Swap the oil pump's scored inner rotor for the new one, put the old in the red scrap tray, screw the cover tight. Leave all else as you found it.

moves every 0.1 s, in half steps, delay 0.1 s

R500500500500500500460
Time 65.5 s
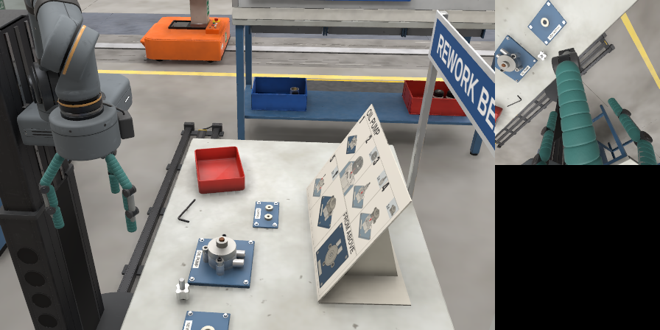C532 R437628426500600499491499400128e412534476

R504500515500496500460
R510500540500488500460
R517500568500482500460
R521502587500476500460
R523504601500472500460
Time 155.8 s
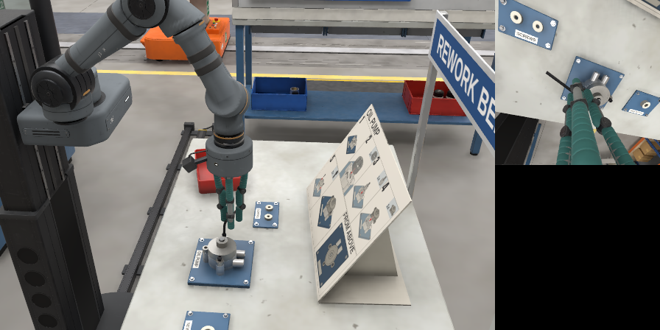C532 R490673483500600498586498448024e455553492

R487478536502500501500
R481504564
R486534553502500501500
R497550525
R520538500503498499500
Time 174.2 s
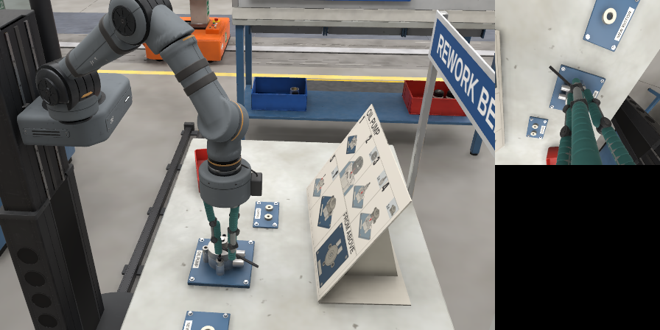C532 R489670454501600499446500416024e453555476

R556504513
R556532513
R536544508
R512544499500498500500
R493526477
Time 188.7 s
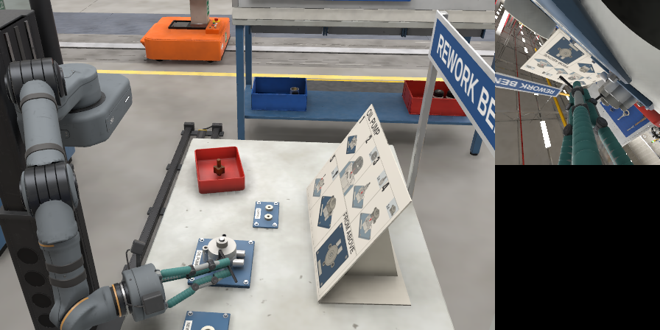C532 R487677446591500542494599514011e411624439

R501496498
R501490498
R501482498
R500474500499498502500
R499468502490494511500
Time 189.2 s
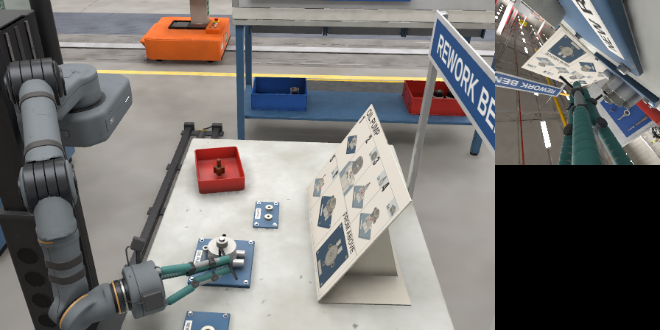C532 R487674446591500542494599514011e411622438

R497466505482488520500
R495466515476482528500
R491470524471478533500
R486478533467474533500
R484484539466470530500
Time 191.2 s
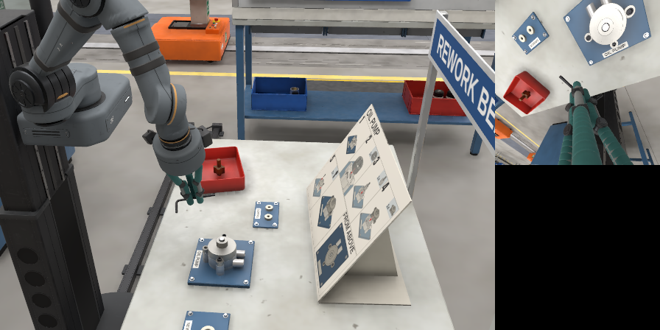C532 R468665493509595530517528406011e433545482

R478512556478454496500
R480514557478454496500
R480520557480452495500
R482526553482452496500
R481532549482452496500
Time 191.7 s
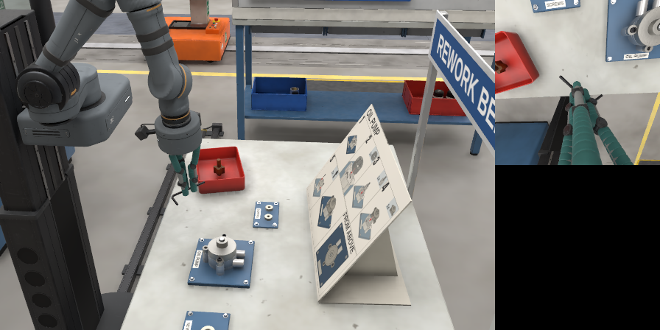C532 R462669509505599512558507419011e436542499

R484542543484450497500
R487550538486450498500
R490554526489452499500
R495556515492458498500
R499548506496474498500
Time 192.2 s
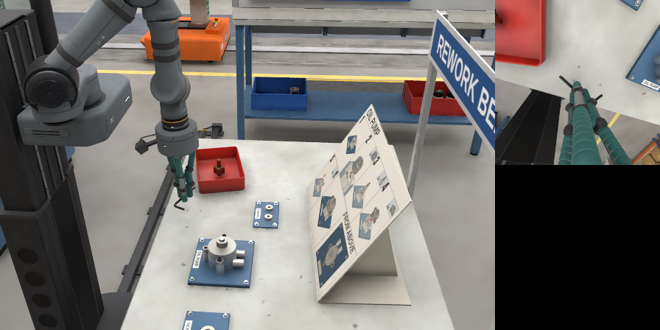C532 R459683519504600500589496454011e446550516

R499536502500490500500
R498522499
R501510498
hold
R500500500
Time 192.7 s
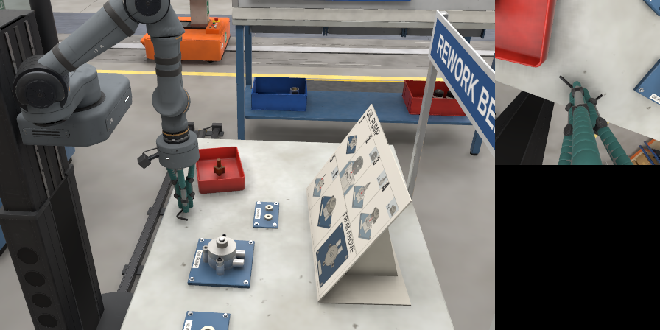C532 R459690520505600499592496462010e447558518

R500500500
hold
hold
R501504503
R503508504
R505510504500502500500
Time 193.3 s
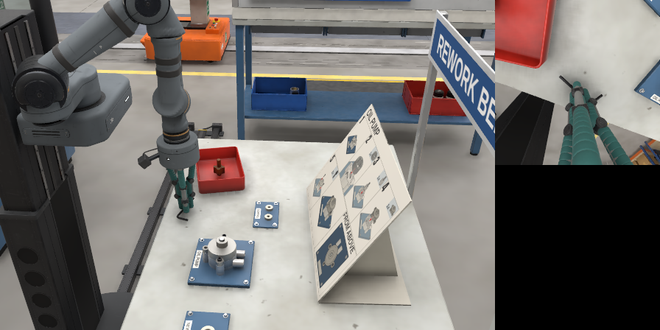C532 R459691520505600499592496461010e447559518

R505510504
hold
hold
hold
R502502501501500498511
hold
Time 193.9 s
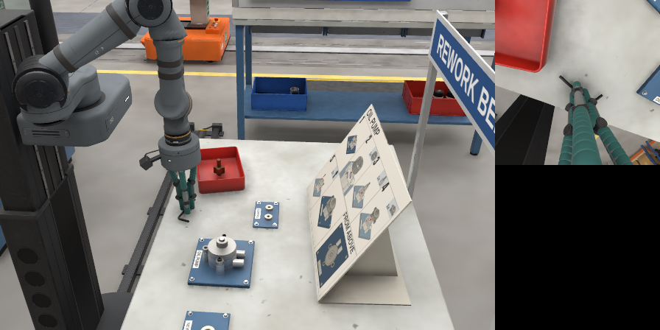C532 R459692521504600499592496460010e448560519

hold
R499504502
hold
hold
R502494501
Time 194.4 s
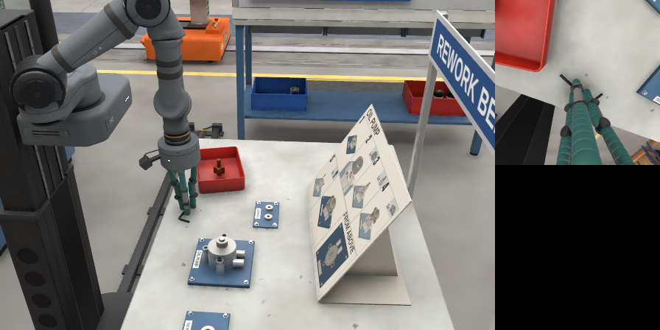C532 R459692521505600500592496460021e447560519

R502478501501500498500
R502454501504500497540
R500432500506500496540
R500418500509500495540
R499408502512500494540
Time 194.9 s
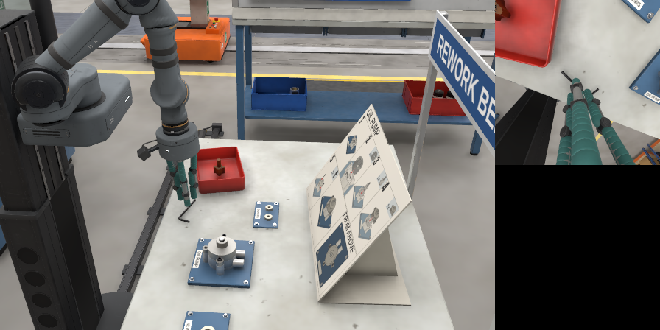C532 R460682521507600502592495460027e442552516

R499406502512500493535
R499414502513500491500e405454471
R501432503512498493500e424468478
R501452503509498495500e451480486
R504472502505500498500
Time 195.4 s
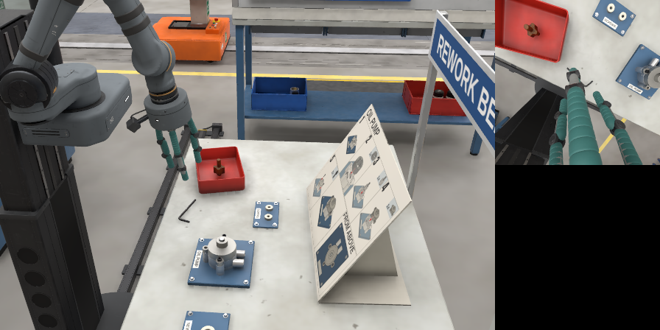C532 R460659521515598513591492460070e418537508

hold
R501498498
hold
R500500500
hold
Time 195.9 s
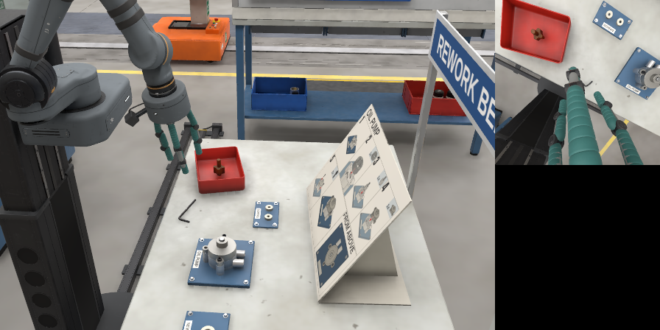C532 R460655521516598515591492460070e415535507

hold
hold
hold
hold
hold
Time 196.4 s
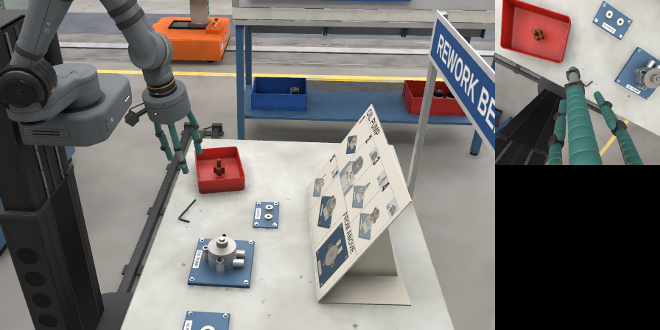C532 R460655521516598515591492460070e415535507

hold
hold
hold
hold
hold
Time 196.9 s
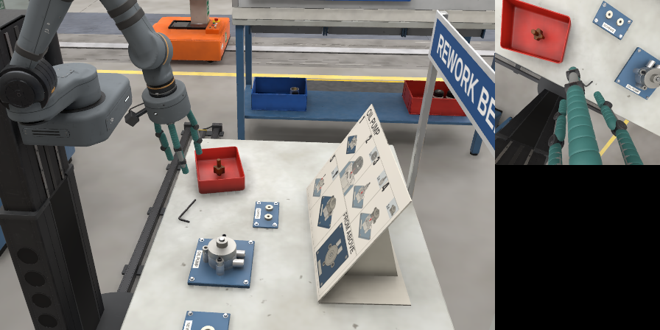C532 R460655521516598515591492460070e415535507

done
